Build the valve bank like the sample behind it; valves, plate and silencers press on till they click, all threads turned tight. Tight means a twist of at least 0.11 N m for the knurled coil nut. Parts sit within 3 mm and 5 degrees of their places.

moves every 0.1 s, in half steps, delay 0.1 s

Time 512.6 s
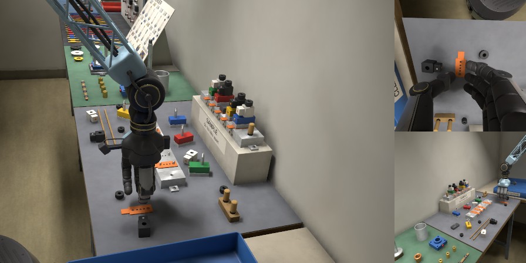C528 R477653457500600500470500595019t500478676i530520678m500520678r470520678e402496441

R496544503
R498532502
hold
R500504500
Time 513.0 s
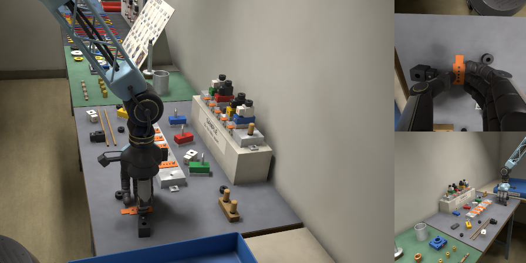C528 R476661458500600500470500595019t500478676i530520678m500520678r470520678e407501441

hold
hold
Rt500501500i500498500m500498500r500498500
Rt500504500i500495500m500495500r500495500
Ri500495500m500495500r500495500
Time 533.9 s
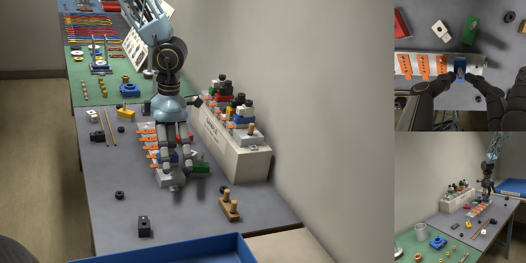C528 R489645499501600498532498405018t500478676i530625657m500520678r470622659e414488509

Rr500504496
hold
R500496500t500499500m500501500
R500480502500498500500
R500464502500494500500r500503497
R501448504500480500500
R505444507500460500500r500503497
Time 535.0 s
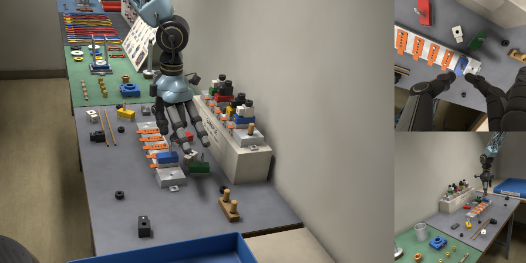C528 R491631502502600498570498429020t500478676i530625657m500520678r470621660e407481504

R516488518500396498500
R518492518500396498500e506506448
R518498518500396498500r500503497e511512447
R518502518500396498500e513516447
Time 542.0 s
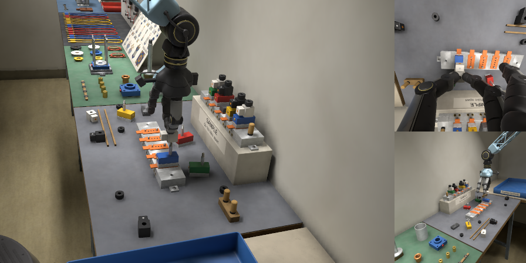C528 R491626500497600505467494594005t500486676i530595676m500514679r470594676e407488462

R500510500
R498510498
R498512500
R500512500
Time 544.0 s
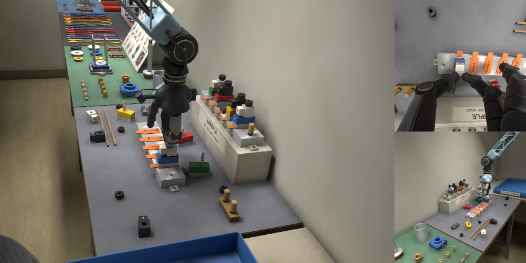C528 R491638501496600505467494594005t500486676i530595676m500514679r470594676e412493462

hold
hold
R500502500t500514494m500476489r500501500
Rt500509495i500509496m500484492r500509496
Rt500499499i500520489m500496497r500522488
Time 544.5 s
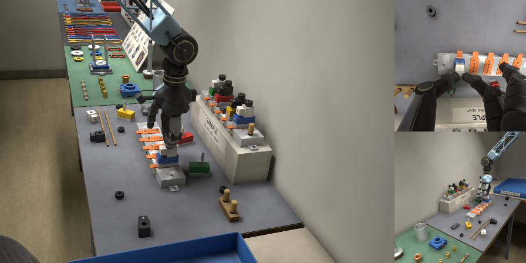C528 R491638500497600505467495594005t500486676i530595676m500514679r470594676e412493462

Rt500494500i500523486m500504499r500522487
Rt500493501i500519487m500505500r500516489
R500500500t500493501i500512491r500512491
Rt500493501i500506495
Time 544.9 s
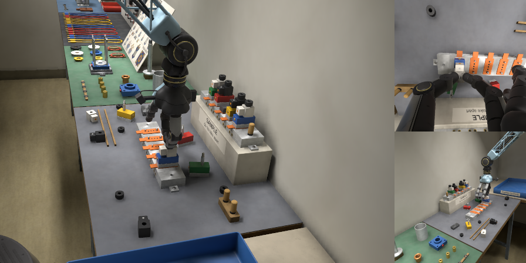C528 R491638501497600505467495594010t500483675i530618662m500516678r470617663e412494462

hold
Rt500499500
Rt500501500i500503497
Rt500502500
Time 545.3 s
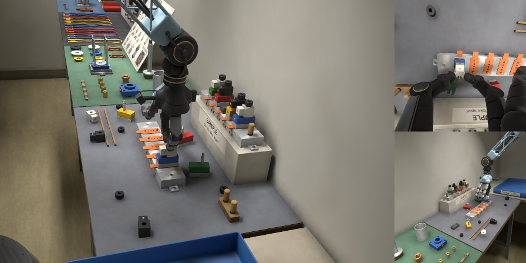C528 R491638501497600505467494594017t500478676i530622660m500519678r470624657e413494462

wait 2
R500484502t500499500m500502500
R503470510t500498500m500503500
R509466537498494500500m500502500
R518476569498488500500
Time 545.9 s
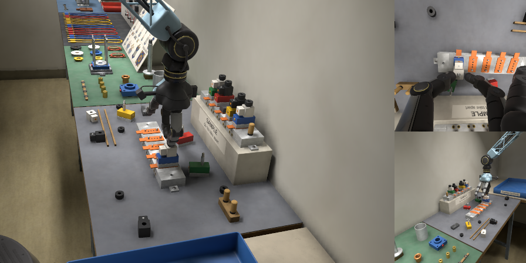C528 R491634502497600505466495594020t500478676i530622659m500520678r470624657e411492463

R526492600496484500500
R530502617496484498500e541526560
R533514627496482498500e548534566
R533522623497480496500
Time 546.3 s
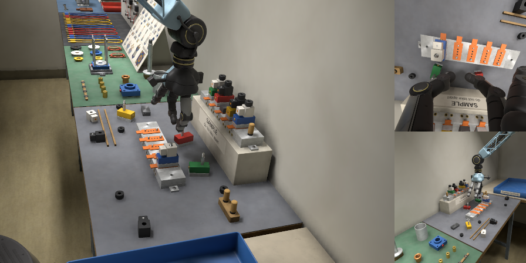C528 R496633523497600502456497590021t500477676i530622659m500521678r470624657e417494473

R529528610499482496500
R523530592498486498500
R518526563498490498500
R511524540
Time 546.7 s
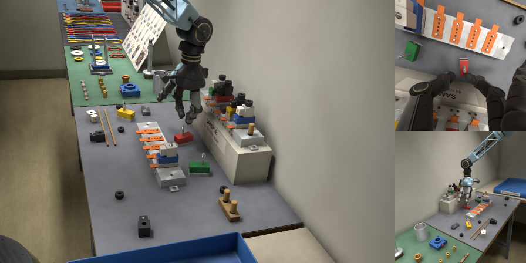C528 R502639544498600500446499584021t500477676i530622659m500521678r470624657e426502486

R504514519500498498500
hold
hold
hold
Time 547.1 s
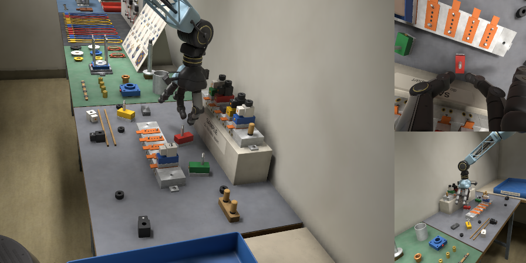C528 R503641548499600499444500583021t500477676i530622659m500521678r470624657e429505491

R500500500
R500504500
R498516500502498498500
R498532502502496498500
R498548502
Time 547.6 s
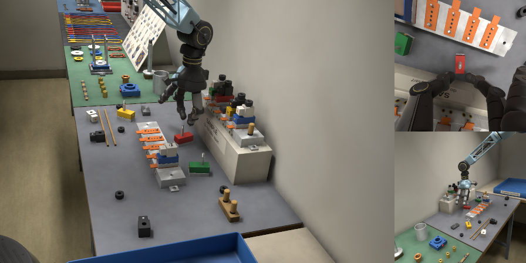C528 R503642548500600500444500583021t500477676i530622659m500521678r470624657e429506490

R500554504500498498500
R500546502
R500530500
R498516500
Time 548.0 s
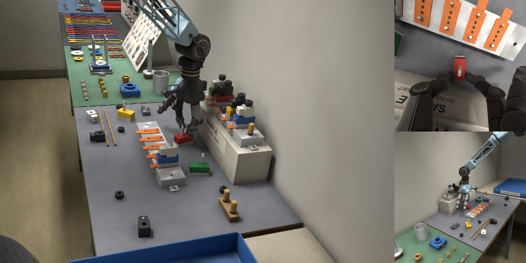C528 R503652548501600500443500582021t500477676i530622659m500521678r470624657e432511491

hold
hold
hold
Rt500503500i500502498m500498500
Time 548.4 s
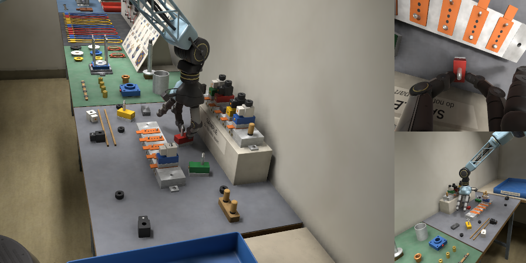C528 R503654548501600500443500582021t500477676i530622659m500521678r470624657e432512492

Rt500506500m500495500
Rm500495500
Rt500506500i500503497m500494500
Rt500506499m500500499
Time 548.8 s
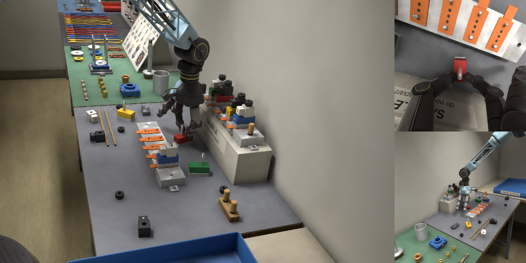C528 R503654548501600500442500582014t500481677i530621660m500518679r470624657e432511492

R500502500t500507499
Rt500506499
Rt500506500
Rt500505500
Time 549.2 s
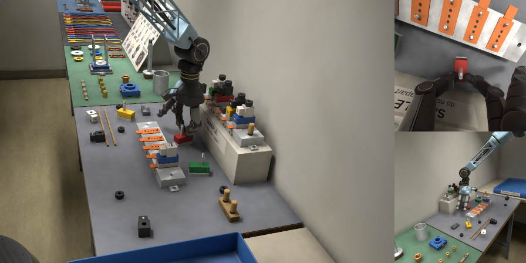C528 R503654548501600500443500582008t500486676i530621661m500518678r470624657e432511492

Rt500504498m500493498
Rt500514493i500501499m500477491r500496504
Rt500523487i500497503m500463481r500493506
R500502500t500527485i500494505m500459477r500493506
Ri500493506r500492506
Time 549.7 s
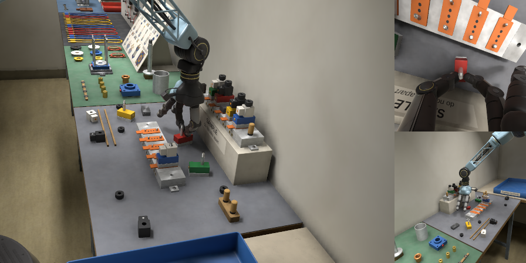C528 R503654548501600500442500582007t500488676i530619662m500518678r470621660e432511492

Ri500493505r500492506
Ri500494504r500492506
Ri500494504r500492505
R500498500i500494504r500493504
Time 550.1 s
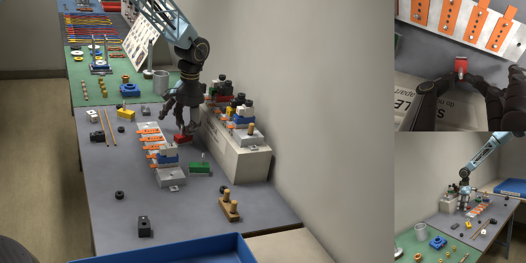C528 R503654548501600500442500582007t500488676i530611668m500518678r470612668e432511492

R500486500
R496472500500504500500i500497502r500494503
R486456496500518500500r500494503
R475450491500536502500r500494503
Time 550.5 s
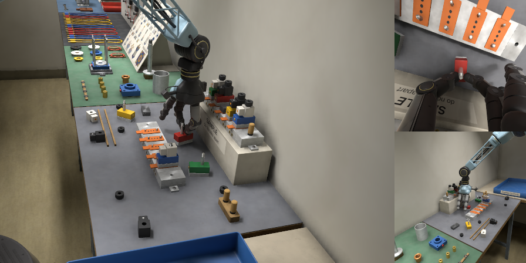C528 R503651548501600500443500582007t500488676i530605672m500518678r470604672e431510492

R464452485500558502500r500495502
R450460482500578500500r500495502
R444468481500590500500
R442472481500596502500
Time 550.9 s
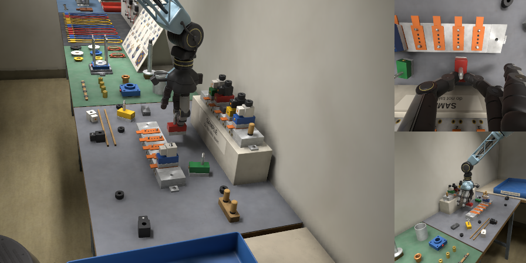C528 R496642545501600500479500598007t500488676i530604673m500518678r470596675e423498494

R446480479500600502500
R450486480500602502500
R454488482498602502500e461464536
R458490485498602502500
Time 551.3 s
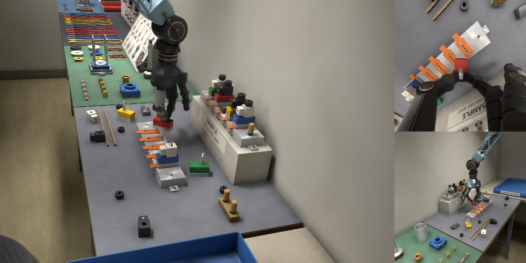C528 R484638541501600500548499588007t500488676i530604673m500518678r470595676e413486502

R465494488500602502500
R471496490500600502500
R479498491500600502500
R483498494498602502500
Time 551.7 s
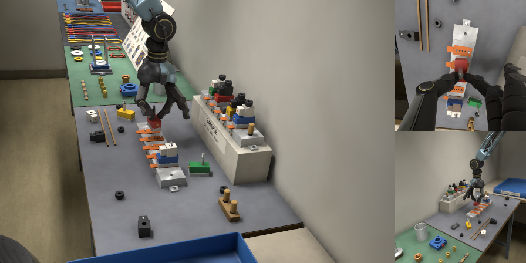C528 R477637538500600500594500533007t500488676i530604673m500518678r470595676e406481509

R491500495498602500500
R494502497498602500500
R500506498500600500500
R504508500500598500500
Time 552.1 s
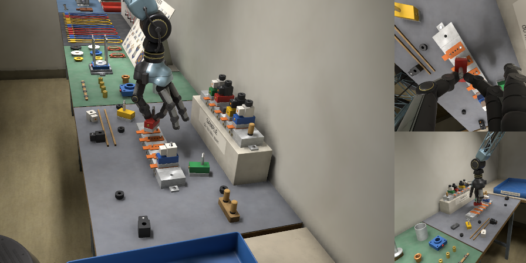C528 R474637537499600499592500461007t500488676i530604673m500518678r470595676e403479519

R506510501500590500500
R506510503498576500500
R504510500498556500500e505510523
R504512500500536500500e506508513
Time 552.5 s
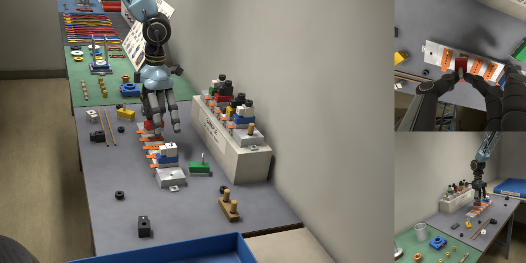C528 R475639537499600500550501413007t500488676i530604673m500518678r470595676e402481528

R502510498500520500500e505506507
hold
R500498502
hold
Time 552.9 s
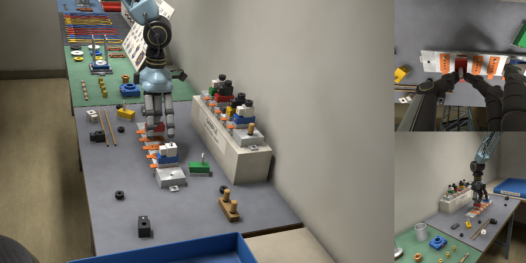C528 R476641537499600500533500406007t500488676i530604673m500518678r470595676e404483530

hold
R500502500500500498500
R500506498499502496500
R500510498
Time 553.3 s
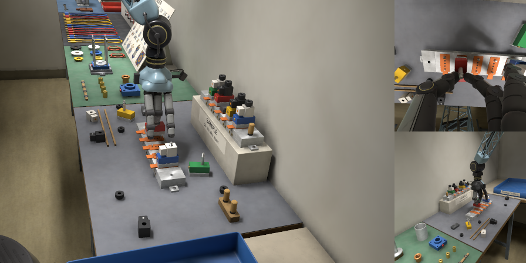C528 R476641537499600500533500406007t500488676i530604673m500518678r470595676e404483530

R500510500
R500510500
R500510500
R500512502
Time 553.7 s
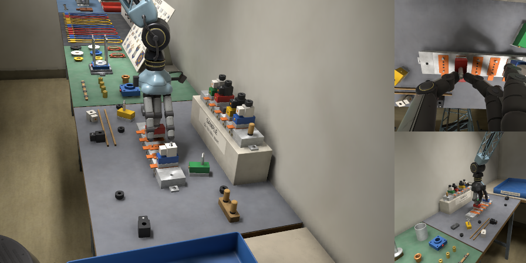C528 R476643537500600499533499406007t500488676i530604673m500518678r470595676e404484531

R500512502
R500514500
R502518500
R502520500
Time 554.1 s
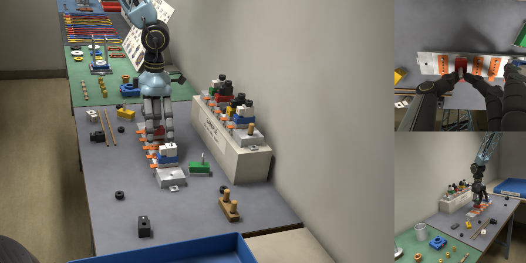C528 R476644537501600499533499405007t500488676i530604673m500518678r470595676e405484531

R502522502
R500522502
R500524500
R500530500
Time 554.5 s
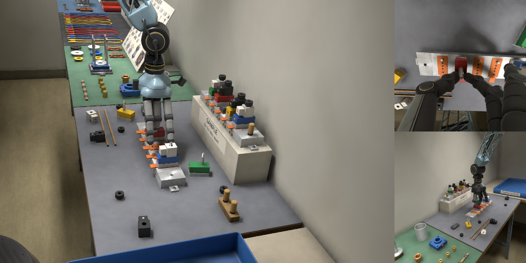C528 R476645537501600499533499405007t500488676i530604673m500518678r470595676e406485531

R500534500
R502502500
hold
hold
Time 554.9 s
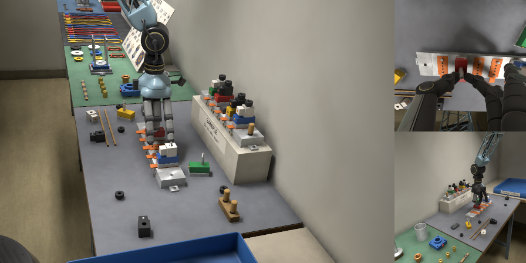C528 R476645537500600499533499406007t500488676i530604673m500518678r470595676e406485531

hold
hold
hold
R500498500
R500496500
